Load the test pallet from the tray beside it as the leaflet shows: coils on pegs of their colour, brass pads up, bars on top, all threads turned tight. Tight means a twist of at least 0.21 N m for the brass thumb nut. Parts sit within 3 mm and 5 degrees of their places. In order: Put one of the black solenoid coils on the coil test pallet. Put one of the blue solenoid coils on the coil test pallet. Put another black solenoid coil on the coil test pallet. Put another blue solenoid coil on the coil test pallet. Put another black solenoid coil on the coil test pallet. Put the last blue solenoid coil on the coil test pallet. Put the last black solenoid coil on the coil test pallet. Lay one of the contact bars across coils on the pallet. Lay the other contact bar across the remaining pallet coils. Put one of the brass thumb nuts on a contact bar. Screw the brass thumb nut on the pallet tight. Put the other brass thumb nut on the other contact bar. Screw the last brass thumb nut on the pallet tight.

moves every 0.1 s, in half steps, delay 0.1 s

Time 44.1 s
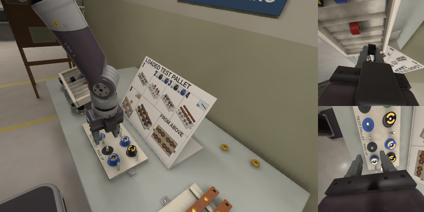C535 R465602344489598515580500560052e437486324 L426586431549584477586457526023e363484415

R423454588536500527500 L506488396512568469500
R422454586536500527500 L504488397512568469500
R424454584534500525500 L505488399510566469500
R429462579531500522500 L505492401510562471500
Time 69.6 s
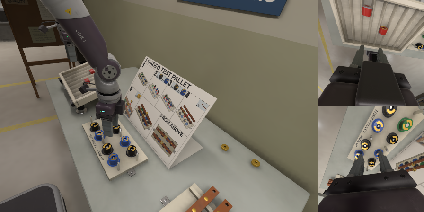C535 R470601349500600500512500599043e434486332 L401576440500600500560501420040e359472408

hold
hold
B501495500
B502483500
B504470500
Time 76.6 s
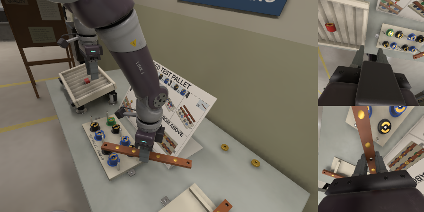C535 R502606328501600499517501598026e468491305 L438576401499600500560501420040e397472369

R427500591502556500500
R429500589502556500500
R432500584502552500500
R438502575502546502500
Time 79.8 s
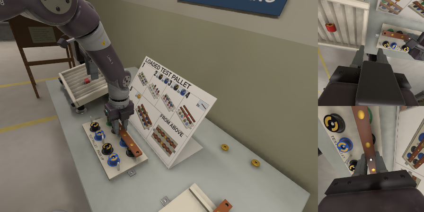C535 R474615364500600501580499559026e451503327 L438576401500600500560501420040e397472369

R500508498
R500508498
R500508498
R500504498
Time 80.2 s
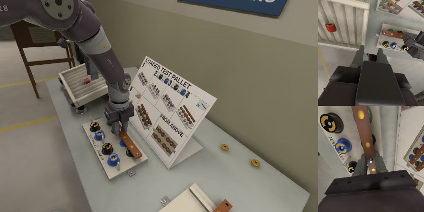C535 R475618364500600501580499560026e451505327 L438576401500600500560501420040e397472369

hold
R500500498500500500500
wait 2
R500500498500500500517
hold
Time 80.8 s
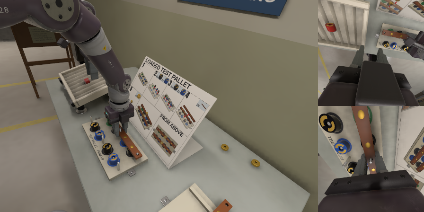C535 R475618364500600501580500560026e451505327 L438576401500600500560501420040e397472369

hold
hold
R498490498 L491498506
R498478498 L478498519
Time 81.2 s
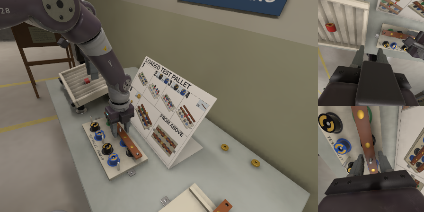C535 R475618364500600501580500560043e451505327 L438576402500600500560501420040e397472369

R503464493500498500500 L457498540
R509450484500492500500 L438498562
R522446469500482500500 L433498568
R541456444498470500500 L441498560
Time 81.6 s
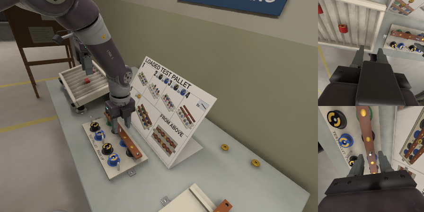C535 R476609362500600501577499563043e451499325 L428576412500600500560500420040e392472374

R559468422498460500500 L456498542
R570476407500452502500 L474498524
R575480402500448500500 L488498511
R575482400498448500500
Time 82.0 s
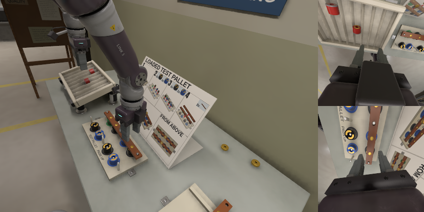C535 R489603345500600501554499584043e458490315 L420576421500600500560500420040e388472379

R575486400498448500500
R575490400498448498500 L498498498
R573500403498448498500
R575508402498446500500
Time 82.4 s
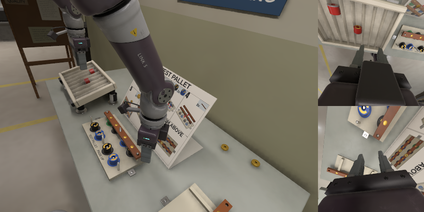C535 R503600326500600501522499598043e468488302 L419576421500600500560500420040e388472380

R573516403498448500500
R575522402500448498500
R574526404500448498500
R572528405500448498500
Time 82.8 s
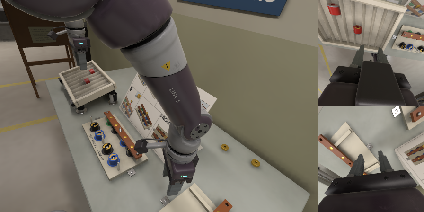C535 R522604303499600500478499597043e478493289 L419576421500600500560500420040e387472380

R565532412500452498500
R556534427500460498500
R541534444500470498500
R527530464500480498500
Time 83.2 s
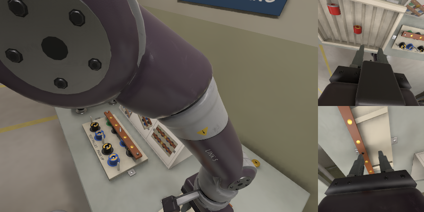C535 R535612285499600501447499585043e485504277 L420576421500600500560500420040e387472380

R514522479500488498500
R506510491
R502502498
R498500500
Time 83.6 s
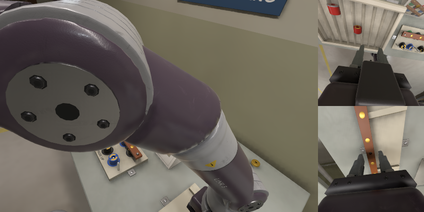C535 R538616281499600501440499580043e488511274 L420576421500600500560500420040e387472380

hold
hold
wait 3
R496496501
hold
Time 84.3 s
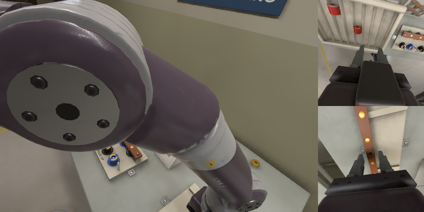C535 R538616281499600500441499580043e488511274 L420576421500600500560500420040e388472380

R496498501
hold
hold
R497502497498500498500
R495510497
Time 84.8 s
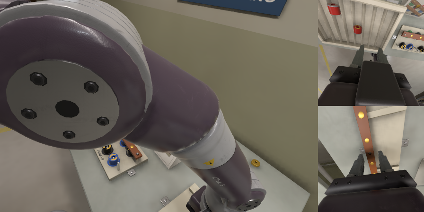C535 R538616282499600500440499580043e487511274 L420576421500600500560500420040e388472380

R495518497
R495524497
R497524497
R498520498
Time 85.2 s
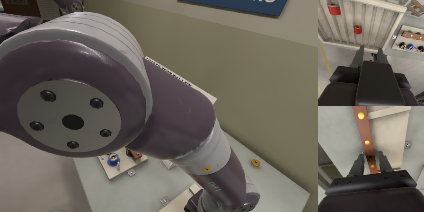C535 R537619281500600499440500580043e488514274 L419576421500600500560500420040e388472380

R498510498
hold
hold
hold
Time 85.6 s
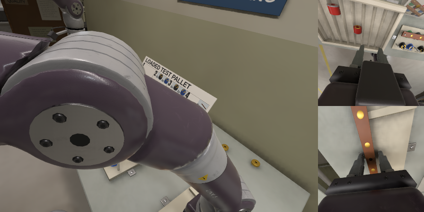C535 R537623281500600499440501580043e488517274 L420576421500600500560500420040e388472380

R498498500500500500460
R498498500500500500460
R498496500500500498461
hold
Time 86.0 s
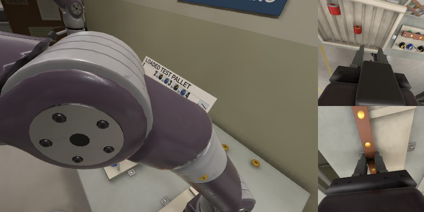C535 R537623281500600499440500580025e488517274 L420576421500600500560500420040e388472380

hold
R498488498
R496476501
R489462506500504500500
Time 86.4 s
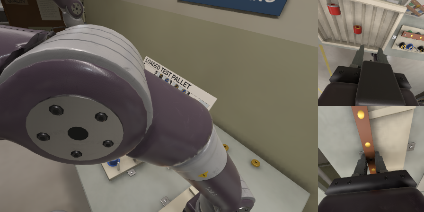C535 R537622281501600499440501580026e488515274 L420576421500600500560500420040e388472380

R477452517500512502500
R457452536500522502500
R438460556500534500500
R423468570500542500500 L498498500500500498500
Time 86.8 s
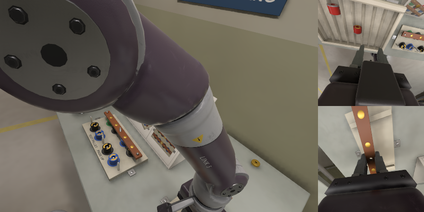C535 R531613287501600499451501587026e485505277 L420576421499600500560501420040e388472380

R414472576500546502500
R410476578500550502500
R410480578500550502500
R410486578502550502500
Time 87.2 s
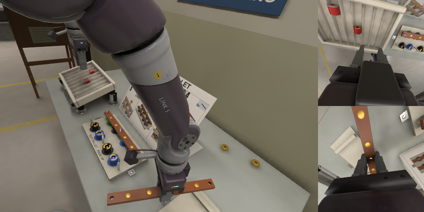C535 R513607303501600499485501599026e477493288 L420576421500600500560500420040e387472380

R410490578502550502500
R408496579502550502500
R409498581502550502500
R409500581500550502500
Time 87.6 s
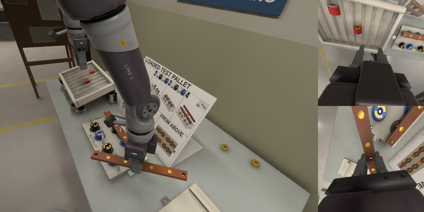C535 R494606321501600499523500597026e467488300 L420576421500600500560500420040e387472380

R410500578500550500500 L498498498
R410500578502550500500
R410500578502550502500
R419502572502544502500
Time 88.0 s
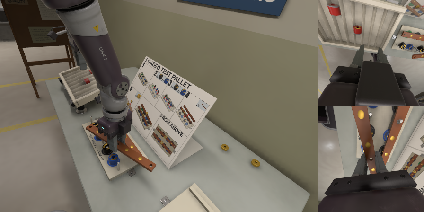C535 R478606336501600499554500584026e455487313 L419576421500600500560500420040e387472380

R429504562502538502500
R443508547502532502500
R462510533502522500500
R479510519502512500500
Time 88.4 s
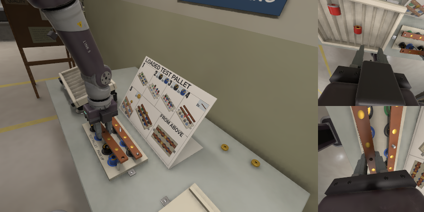C535 R462608351501600500578500563026e445489322 L419576421500600500560500420040e387472380

R491508506
R496504501
R498500498500500500500
hold
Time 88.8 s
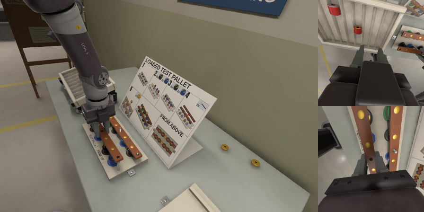C535 R460610353501600500580499560026e443491324 L419576421500600500560500420040e387472380

hold
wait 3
R501498496
hold
R501498496
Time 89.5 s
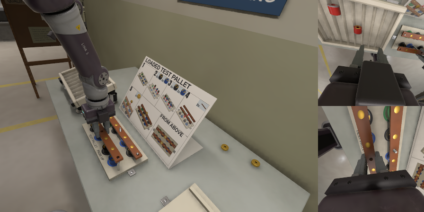C535 R460610353501600500580499560026e443491324 L419576421500600500560500420040e387472380

hold
hold
hold
R500498498500502502500
R500500498502502502500
